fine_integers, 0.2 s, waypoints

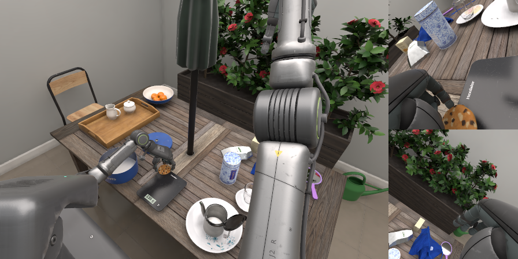R 710 16 1526, 0 0 -100, 100 0 0, 114, tips 18 -13 147, 25 124 148, 5 125 149, -15 125 145, -33 123 122. L 642 400 772, 0 0 -100, -70 71 0, 45, tips 18 -12 148, 18 -98 149, 7 -52 82, -11 -48 74, -25 -48 66. Camera 80 -172 1703, 64 44 -63, 60 -79 5
70995,1559,152574,-22220,-22208,51,11420,1774,-1265,14698,2509,12407,14843,469,12464,14914,-1493,12508,14473,-3344,12295,12239,64176,40021,77164,-11901,29055,-14,4546,1824,-1173,14825,1767,-9813,14919,741,-5183,8196,-1142,-4848,7362,-2538,-4778,6614

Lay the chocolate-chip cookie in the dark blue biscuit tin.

71009,1571,152561,-22219,-22210,26,11420,1774,-1263,14699,2510,12406,14843,469,12463,14914,-1494,12507,14473,-3344,12294,12240,64134,39975,77016,-11905,29055,-8,5307,1824,-572,14825,1767,-10413,14919,741,-5183,8496,-1142,-4848,7562,-2538,-4778,6814
